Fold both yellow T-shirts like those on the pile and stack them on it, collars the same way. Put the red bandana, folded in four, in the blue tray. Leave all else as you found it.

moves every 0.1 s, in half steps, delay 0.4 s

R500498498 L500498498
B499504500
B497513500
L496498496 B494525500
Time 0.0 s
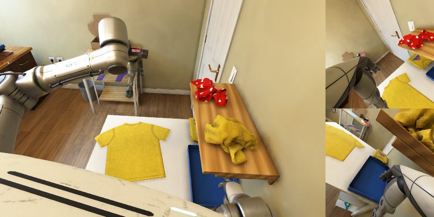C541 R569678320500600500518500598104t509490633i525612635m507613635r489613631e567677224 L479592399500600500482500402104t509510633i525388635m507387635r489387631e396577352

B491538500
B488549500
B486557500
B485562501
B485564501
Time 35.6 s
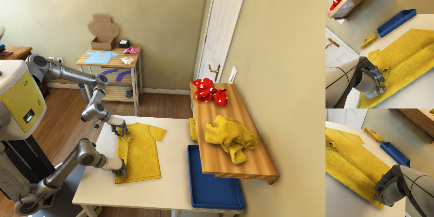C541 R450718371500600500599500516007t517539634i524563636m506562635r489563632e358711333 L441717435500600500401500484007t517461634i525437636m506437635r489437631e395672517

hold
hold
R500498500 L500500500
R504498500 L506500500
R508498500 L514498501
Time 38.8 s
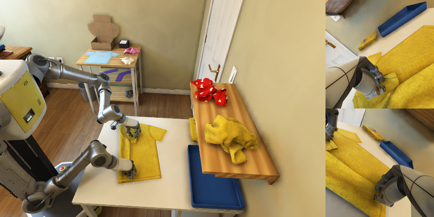C541 R462723372500600500599500516008t517539634i524563636m506563636r489563632e366710335 L463722438500600500401500484008t517461634i525437636m506437635r489437631e399668516

R490500498 L496492500e506492500
R490500500 L496490500
R490498500 L498490500
R490498500 L498492500
R490498500 L496492500
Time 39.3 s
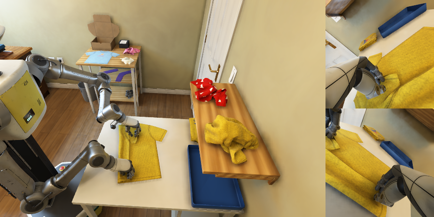C541 R460723372500600500599500516008t517539634i524563636m506563636r489563632e364710334 L463720438500600500401500485008t517461634i525437636m506437635r489437631e400667516

R490498500 L496492500
R492498500 L496492500
R492500500 L496492500
R492500498 L496492500
R492498498 L496492500
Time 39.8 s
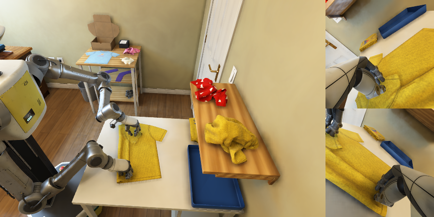C541 R458723372500600500599500516008t517539634i524563636m506563636r489563632e362711334 L462718438500600500401500484008t517461634i525437636m506437635r489437631e401666516

R492498498 L496492500
R494498500 L496492500
R494496500 L494492498
R494494500 L492492498
R494492500 L486492493
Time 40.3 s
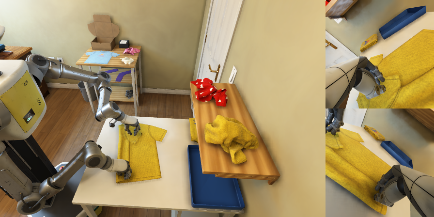C541 R456723371500600500599500516008t517539634i524563636m506563636r489563632e361711334 L462716438500600500401500485008t517461634i525437636m506437635r489437631e401666516

R496488500 L482494491
R496486500 L481494487
R496484500 L479494485
R496482500 L477494483
R496480500 L475496485e504502492
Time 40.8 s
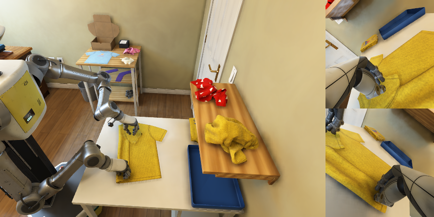C541 R455722371500600500599500516008t517539634i524563636m506563636r489563632e360711334 L460715437500600500401500484008t517461634i525437636m506437635r489437631e401665516

R496480500 L475496485
R496482500 L477494485
R496482498 L479494485
R498484500 L479496485
R498488500
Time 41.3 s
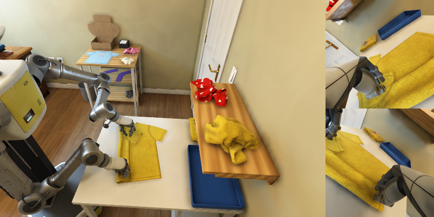C541 R454718371500600500599500516008t517539634i524563636m506563636r489563632e362711334 L454714434500600500401500484008t517461634i525437636m506437635r489437631e401667515

hold
L498498500
hold
hold
hold
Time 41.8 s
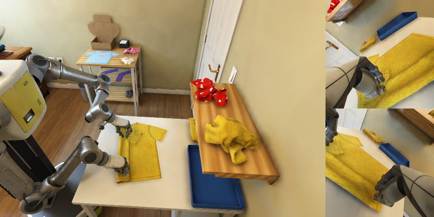C541 R454714371500600500599500516008t517539634i524563636m506563636r489563632e363710334 L450713431500600500401500484008t517461634i525437636m506437635r489437631e401669512

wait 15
R502504506 L496504504
R505508512 L494510506
R505510516 L494514506
R503510516 L494514506
R503510514 L492514506
R504510510 L492514506
R502510508e506498492 L494514504
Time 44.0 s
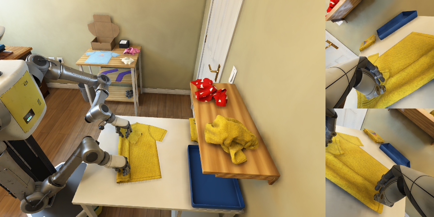C541 R455715372500600500599500516008t517539634i524563636m506563636r489563632e364710335 L449714431500600500401500484008t517461634i525437636m506437635r489437631e400669513

R500512508e507496484 L494512504
R500512504e503496488 L494512502
R498512502e498498496 L494512500
R496512500 L494514500
R494512500 L494514500
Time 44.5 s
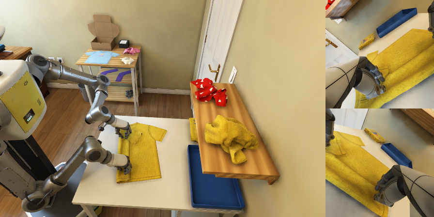C541 R456718376500600499599500516008t517539634i524563636m506563636r489563632e364711336 L448718433500600500401500484008t517461634i525437636m506437635r489437631e398671514

R494508500 L496510500
R494504500 L494504500
R492502498 L492500500
R490500498 L490498498
R488498497 L488498497e502496500
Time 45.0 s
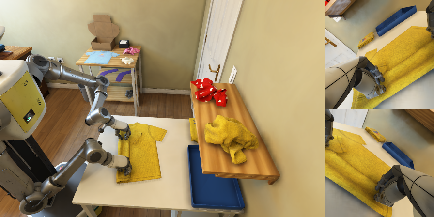C541 R456722376500600499599500516008t517539634i524563636m506563636r489563632e363711334 L447722433500600500401500485008t517461634i525437636m506437635r489437631e396673514

R486498497 L486498497
R486498497 L486498497
R486498497 L486500497
R488498499 L488498497
R488500499 L488498497
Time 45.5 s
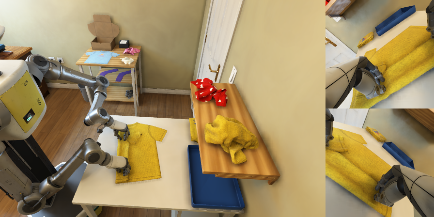C541 R454723376500600500599500516008t517539634i524563636m506563636r489563632e361711334 L445723432500600500401500485008t517461634i525437636m506437635r489437631e396673514

R490500500 L490498500
R492498498
R494496498 L496498500
R496494498 L496494500
R498490500 L496490500
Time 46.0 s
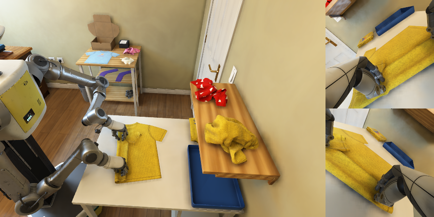C541 R451723376500600500599500516008t517539634i524563636m506563636r489563632e358711333 L442723432500600500401500485008t517461634i525437636m506437635r489437631e395674514

R498488500 L496488500
R498484500 L496484498
R498482500 L498482498
R498482500 L498482500
R498482500 L498482500
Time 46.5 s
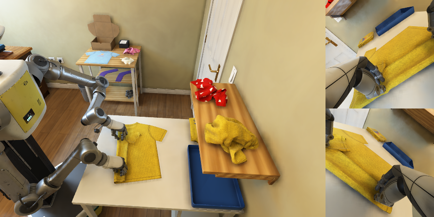C541 R450722375500600500599500516008t517539634i524563636m506563636r489563632e358711333 L441722432500600500401500484008t517461634i525437636m506437635r489437631e395674514

R498480500 L498480500
R498480500 L498480500
hold
hold
L498498500
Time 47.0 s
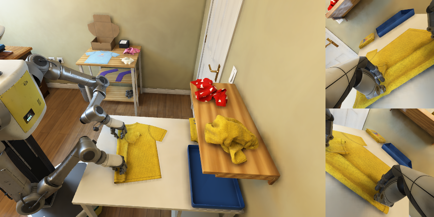C541 R450718375500600500599500516008t517539634i524563636m506563636r489563632e360711333 L441718432500600500401500484008t517461634i525437636m506437635r489437631e396673514

hold
R498498500t500499500m500501500r500501500 L500498500t500502500i500498499m500498500r500498500
R508492500t499495500i500504500m500504500r500504500 L512494503t499506500i500495499m500494500r500494500e510488502
R520488499t499492500i500508500m500508500r500507500 L524488507t499509500i500491500m500491500r500491500e514480505
R530484497t498490500i500510500m500510500r500510500 L538482512t498510500i500490500m500490500r500490500e516476507
R538482498t499492500i500508500m500508500r500508500 L549478516e516474507
R544482498 L557476519i500497500e518470507
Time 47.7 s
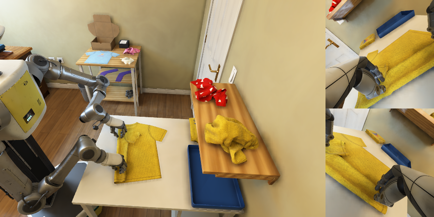C541 R450715375500600500599500516009t516538634i524563636m506563636r489564632e361711334 L441715432500600500401500485010t516462634i525436635m506436635r489436631e397672514

R550482498 L565476519
R556484497 L571480521
R560486497 L577482522
R562488499 L579488524e520472497
R564492497 L583492524e522472493
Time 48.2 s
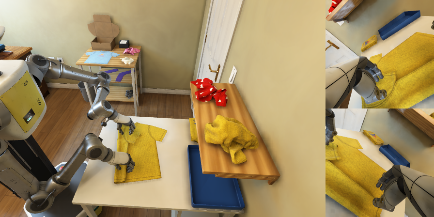C541 R460712375500600500599500516031t515527634i525574636m507574635r489575632e370709335 L454711436500600500401500484032t515473634i525426635m506425635r489425631e401666516

R564498499 L583498524e521478489
R564502499 L583502522e521484481
R562506499 L581508522e521486477
R560510499 L581510522
R556514501 L575514519
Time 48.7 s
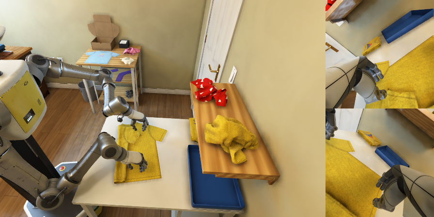C541 R476709374499600499599501516032t515527634i525574636m507574635r489575632e384703336 L475708441499600500401499484032t515473634i525426635m506425635r489425631e406659516

R552516500 L569514517
R546518500 L561516515
R540516500 L551518512
R530514501 L542516510
R522510501 L532512507
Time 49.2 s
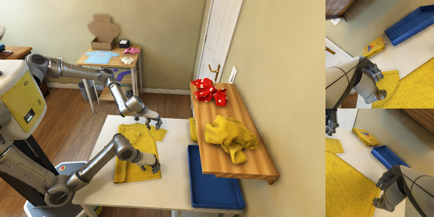C541 R493712374499600499599501516032t515527634i525574636m507574635r489575632e394697337 L497711447499600500401499485032t515473634i525426635m506425635r489425631e411655510

R510506500 L516506503
L504502500
R498498502
hold
R498500500
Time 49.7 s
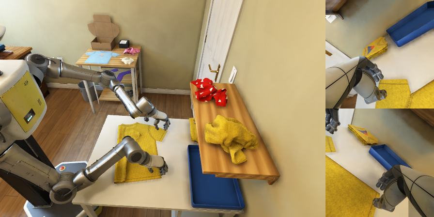C541 R501716374499600499599501516032t515527634i525574636m507574635r489575632e400694339 L508715449499600500401499485032t515473634i525426635m506425635r489425631e414655503

R498504500 L498504502
R498508500 L500512502e504500492
R500514500 L500518500
R500518500 L502520502
R498520500 L502522500
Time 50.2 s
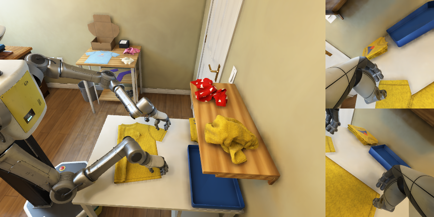C541 R502717374500600500599500516032t515527634i525574636m507574635r489575632e400694339 L509715449500600500401500485032t515473634i525426635m506425635r489425631e414655502

R498518500 L502522502
R498516500 L500518500
R498512500 L500514500
L500506500
hold
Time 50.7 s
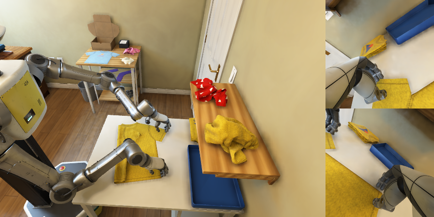C541 R502722374500600500599500516032t515527634i525574636m507574635r489575632e399695340 L510721450500600500401500484032t515473634i525426635m506425635r489425631e414657501

hold
hold
R498498500
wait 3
R498500500
R498502500 L496502500
R498504500 L496504500
R498504500 L498506500
R498506500 L498504500
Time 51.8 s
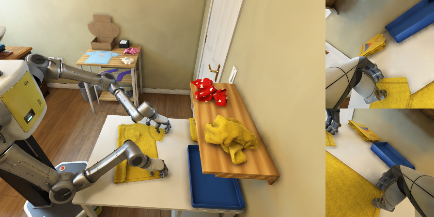C541 R502724374500600500599500516032t515527634i525574636m507574635r489575632e398695340 L511724450500600500401500484032t515473634i525426635m506425635r489425631e414658499

hold
R498506500 L498504500
hold
L498504500
hold
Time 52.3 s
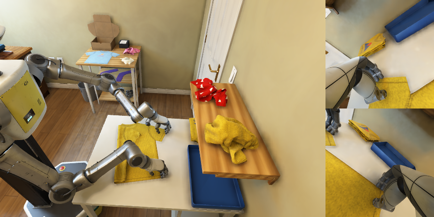C541 R502725374500600500599500516032t515527634i525574636m507574635r489575632e398695340 L510724450500600500401500484032t515473634i525426635m506425635r489425631e414659499

Lm500500501
hold
Lt500500501
Rt501505500i500495500m500496500r500496500 L498506500t500497500i500503500m500503500r500504500
Rt501506500i500494500m500495500r500494500 Lt501495500i500504500m500505500r500505500
Rt501507500i500494500m500495500 Lt501494500i500504500m500505500r500505500
Rt501506500i500494500m500495500r500494500 Li500504500m500505500r500505500
R498504500t501505500i500494500m500495500r500494500 L498504500t501495500i500504500m500505500r500505500
Rt501505500i500493500m500495500r500494500 Lt501495500i500504500m500505500r500505500
R500506500t501506500i500493500m500495500r500494500 Lt501495500i500504500m500505500r500505500
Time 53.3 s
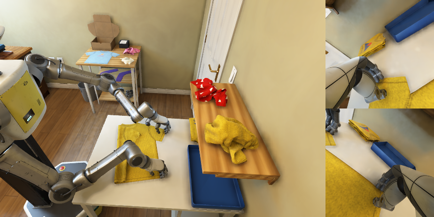C541 R502725374500600499599500516024t515530635i525570636m506570635r489571632e398695340 L510725450500600500401500484026t515471634i525429635m506429635r489429631e414659499

Rt501506500i500493500m500495500r500494500 L498506500t501495500i500504500m500505500r500505500
Rt501506500i500493500m500494500r500494500 Lt501494500i500505500m500505500r500505500
R498504500t501506500i500492499m500494500r500494500 Lt501494500i500505500m500505500r500505500
Rt501506499m500494499r500494500 Lt501494500i500505500m500505500r500505500
R498506500t501507499m500494499r500494499 Lt501494500i500505500m500505500r500505500
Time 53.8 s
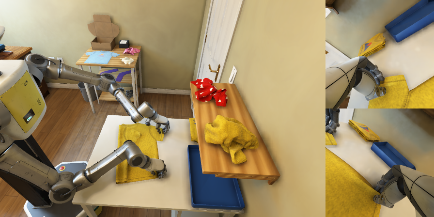C541 R502725374500600500599500516011t516535635i525561636m506564636r489563632e398695340 L510724450500600500401500484015t516466635i525434635m506436635r489435631e414659499

Rt501504499i500498500m500494500 Lt501493500i500505500m500505500r500506500
Rt501510497i499495498m500498499 L498506500t501496499i500505500m500505500r500506500
Rt503526490i496485494m499494496 Lt500498499i499506499m500505500
Rt505539481i493478489m499490493 L498506500t502488496i498505498m500503498
Rt506543477i492476488m499488493 Lt504472490i497512495m499506496
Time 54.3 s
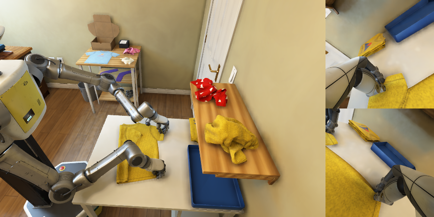C541 R502724374500600500599500516000t517539635i525554636m507556636r489553632e398695340 L510724450500600500401500484002t517460635i525441636m506443635r489443632e414659499

Rt506542477 Lt506458480i495519490m499510493
Rt506541478 Lt506455476i495522488m499512493
Rt506542478 Lt506456476
Rt506542478 Lt506457477i494523488m498513493
Rt506542477m498488493 Lt506458477
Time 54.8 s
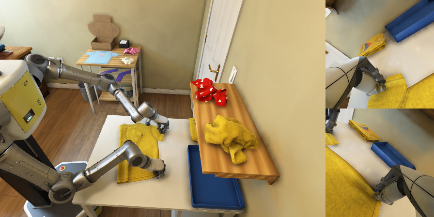C541 R502725374500600500599500516000t517542635i526553635m507555635r489551631e398695340 L510724450500600500401500484000t517458635i526444636m506446636r489449632e414659499

Rt506541477 Lt506458477
R498506500t506541477i492476487 L498506500t506458477
Rt506542477 Lt506458477
Rt506541477 Lt506458477
Rt506541477 Lt506458477
Rt506541477 Lt506458477
Rt506541477 Lt506458477
Rt506541477 Lt506458477
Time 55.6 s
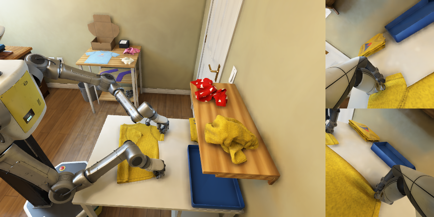C541 R502725374500600500599500516000t517543635i526554636m509555635r489551631e398695340 L510724450500600500401500484000t517457635i525443636m508445636r489449632e414659499

Rt506541477 Lt506458477
Rt506541477 Lt506458477
Rt506541477 Lt506458477
Rt506541477 Lt506458477
Rt506541477 Lt506458477
R498504500t506541477 L498502500t506458477
R498498500502502500500t506541477 L496494500500500502500t506458477
R498494500t506541477 L494484500t506458477
R496490500t506541477 L492474500t506458477
R494486498t506541477 L488470497t506458477
R494484498t506541477 L486468499t506458477
R494484500t506541477 L484468497t506458477
R494484500t506541477 L482468497t506458477
R492484500t506541477 L480468497t506458477
R492484500t506541477 L476468497t506458477
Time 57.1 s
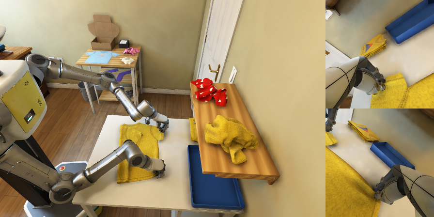C541 R502724374500600500599500515000t517543635i526554636m509555635r489551631e398696340 L510721450499600500401499484000t517457635i525443636m508445636r489449632e414657501

R490486498t506541477 L474468495t506458477
R490486498t506541477 L470468495t506458477e499486516
R488486497t506541477 L466470494t506458477
R488486499t506541477 L464472494t506458477
R486488499t506541477 L462476494t506458477
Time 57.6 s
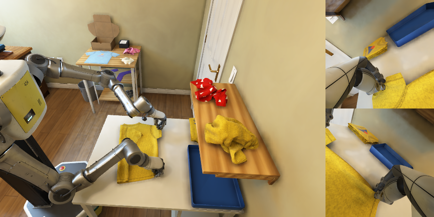C541 R501719374500600500599500515000t517543635i526554636m509555635r489551631e398696339 L505712449500600500401500484000t517457635i525443636m508445636r489449632e413655506

R486488499t506541477 L460476494t506458477
R486490497t506541477 L458480494t506458477
R486492497t506541477 L456484492t506458477
R486494497t506541477 L454490492t506458477
R484496497t506541477 L454494492t506458477e491502512
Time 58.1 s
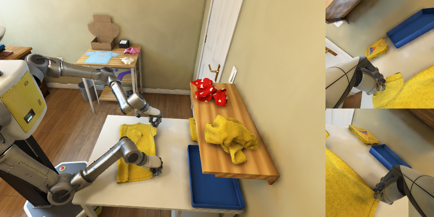C541 R498716374500600500599500515000t517543635i526554636m509555635r489551631e397696339 L496705448500600500401500484000t517457635i525443636m508445636r489449632e411653511

R484496497t506541477 L454498492t506458477e491502512
R486500497t506541477 L454500492t506458477e490506510
R486502497t506541477 L454506494t506458477e488512507
R486502497t506541477 L456510494t506458477e488514507
R486504497t506541477 L458514494t506458477e490516504
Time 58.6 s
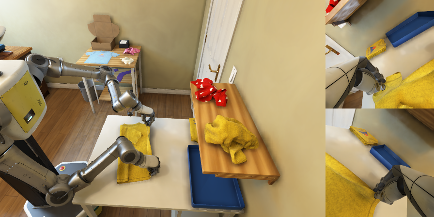C541 R495715373500600500599500515000t517543635i526554636m509555635r489551631e395697338 L486702446500600500401500484000t517457635i525443636m508445636r489449632e408653516

R486506499t506541477 L460516492t506458477e490516504
R488506499t506541477 L464518492t506458477
R488506497t506541477 L466520494t506458477
R490508498t506541477 L468522495t506458477
R490510498t506541477 L472526495t506458477
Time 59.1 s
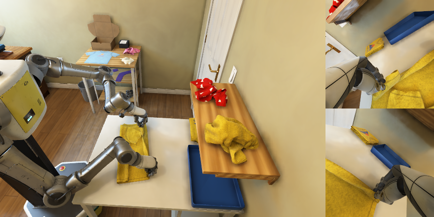C541 R491716372500600500599500515000t517543635i526554636m509555635r489551631e392699337 L474704444500600500401500484000t517457635i525443636m508445636r489449632e405656519

R490510500t506541477 L476526495t506458477
R492508500t506541477 L478526495t506458477
R494508500t506541477 L480524497t506458477
R494510498t506541477 L484522497t506458477
R494510498t506541477 L486524499t506458477
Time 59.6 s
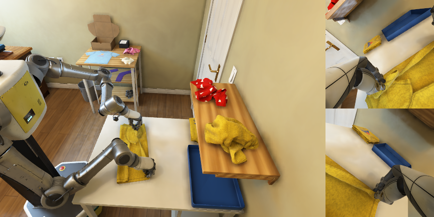C541 R489718372500600500599500515000t517543635i526554636m509555635r489551631e389701336 L467709443500600500401500484000t517457635i525443636m508445636r489449632e402661520

R494508500t506541477 L488522499t506458477e494508498
R496506500t506541477 L492520498t506458477e496506498
R496506500t506541477 L494518500t506458477e496506498
R498504500t506541477 L494514500t506458477
Rt506541477 Lt506458477
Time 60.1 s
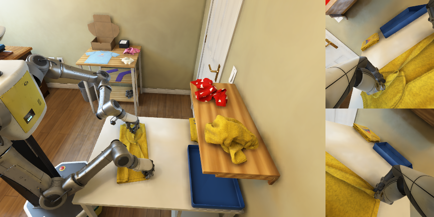C541 R488721372500600500599500515000t517543635i526554636m509555635r489551631e387702336 L462716442499600500401499485000t517457635i525443636m508445636r489449632e399666519

Rt506541477 Lt506458477
Rt506541477 Lt506458477
Rt506541477 Lt506458477
Rt506541477 Lt506458477
Rt505536481i493479490m497490495r500502501 Lt505462480i495521490m498510494r500497500
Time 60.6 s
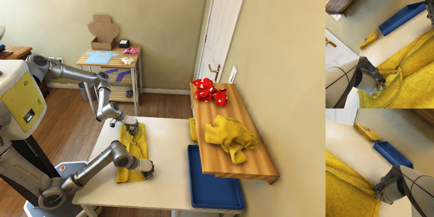C541 R487722372500600500599500515000t517543635i526554636m509555635r489551631e386702336 L460721442499600500401499484000t517457635i525443636m508445636r489449632e397667519

R496498500t501517492i497497498m497501498r500510501 L498496500t501483491i498506496m498498497r500489501
R494498500t498492499i500515501m499513500r500518501 Lt498508498i499489499m499487500r500484500
R492498498t497483500i499517499m499519500r500522501 L496494500t497517499i500482500m499487499r500483500
R492496498t497480501i499520500m500518501r500513499 L494494500t496521501i499482500m499482501r500489499
R490496498t498488501i499511499m499509500r500507499 L492494498t498513501i500490500m499490500r500491500
R490496500t499497500i500504500m500502500 L490496498t499504501i500498500m500495501
R488496499m500499500 L490496498i500502500
R488496499i500499500 L490494500t500499500
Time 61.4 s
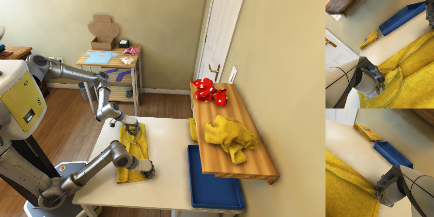C541 R487722372500600500599500515004t517542633i526562636m507563635r489565632e386702336 L460720442499600500401499484004t517457633i525438635m507437635r489437632e397667519

R488496497i500499500 L488494497i500501500
R488496497 L486494497
R488494497 L486496497
R486494497 L486496497
R484496497 L484496497
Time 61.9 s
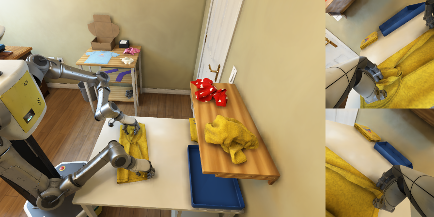C541 R484722372500600500599500515033t515526634i525575636m507575635r489575631e384703336 L458719442499600500401499485033t514474635i525425635m507425636r489425632e397667519

R484496497 L484494497
R484496497 L482494497
R484496497 L480496495
R482496497 L476496495
R480494497 L474496495e498502502
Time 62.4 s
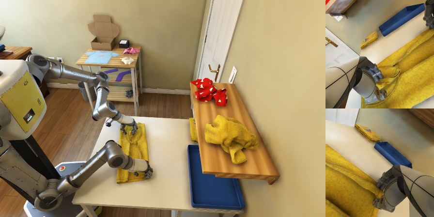C541 R481721371500600500599500515032t515526634i525575636m507575635r489575631e382704335 L455719441499600500401499484032t515473634i525425635m507425636r489425632e396668520

R478496497 L470496495e498502502
R476494497 L470496495e496504502
R476494497 L468496495e494506500
R474492495 L468494497
R470492495 L470492497
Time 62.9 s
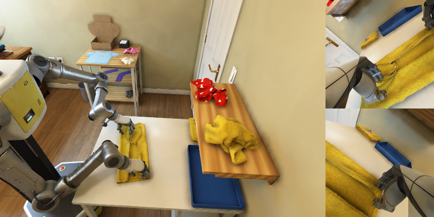C541 R477720370500600500599500515032t515526634i525575636m507575635r489575631e379705334 L450718440500600500401500485032t515473634i525425635m507425636r489425632e395669520

R466488494 L470488499
R464482492 L470482499
R460476492 L470476501
R458470492 L470470499
R454468490 L470466499
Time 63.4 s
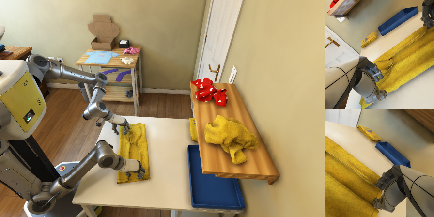C541 R471719369500600500599500515032t515526634i525575636m507575635r489575631e374707333 L442716439500600500401500484032t515473634i525425635m507425636r489425632e393671521

R454464490 L470464499e508490502
R452462490 L470462501
R451460488 L472460501
R451460488 L472458501
R450458490 L472458501
